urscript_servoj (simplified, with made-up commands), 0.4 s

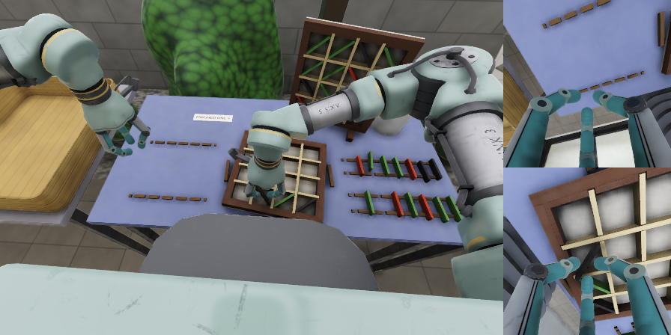R joints 89 14 -110 116 -125 86 -46, 367 -9 60, -1 1 -100, 59 -81 -1, 24, tips 0 -20 147, 17 10 146, -17 10 147. L joints 98 65 -98 119 -121 106 -58, 414 328 176, 0 0 -100, 21 -98 0, 21, tips 0 18 147, 17 -9 147, -16 -9 147. Torso joints 379. Base. Camera 95 7 600, 54 4 -84, 7 -100 0
right: servoj([1.5531, 0.2359, -1.9182, 2.0304, -2.1810, 1.4933, -0.8109])
right: rq_move(212)
right: set_thumb([0.000, -0.020, 0.147])
right: set_index([0.017, 0.010, 0.146])
right: set_middle([-0.017, 0.010, 0.147])
left: servoj([1.7124, 1.1279, -1.7142, 2.0750, -2.1094, 1.8479, -1.0036])
left: rq_move(217)
left: set_thumb([0.000, 0.018, 0.147])
left: set_index([0.017, -0.009, 0.147])
left: set_middle([-0.016, -0.009, 0.147])
set_torso([0.379])
set_base([0.000, 0.000, 0.0000])

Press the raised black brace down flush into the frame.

right: servoj([1.5202, 0.2220, -1.9236, 2.0177, -2.2016, 1.4757, -0.7939])
right: set_index([0.017, 0.010, 0.147])
right: set_middle([-0.018, 0.011, 0.146])
left: servoj([1.7121, 1.1275, -1.7142, 2.0742, -2.1093, 1.8478, -1.0039])
left: rq_move(218)
left: set_index([0.016, -0.009, 0.147])
